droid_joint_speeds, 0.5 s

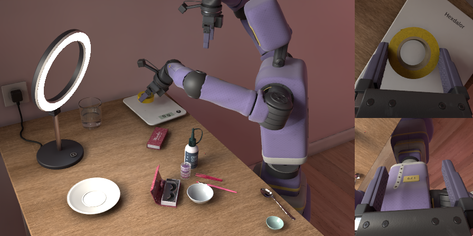R joints 150 23 -89 80 -47 115 -113, 322 -62 321, 0 0 -100, 0 -100 0, 68. L joints 114 3 -111 70 73 -55 -114, 539 -57 73, 61 -13 -78, -22 -98 -1, 61. Torso joints 192. Camera 96 1264 859, 20 -82 -54, -97 -26 4

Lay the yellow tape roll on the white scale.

[0.01, -0.01, 0.00, -0.01, 0.00, 0.01, 0.00, 0.00, -0.12, -0.16, -0.08, -0.07, -0.10, 0.10, 0.08, 0.19, -0.003]
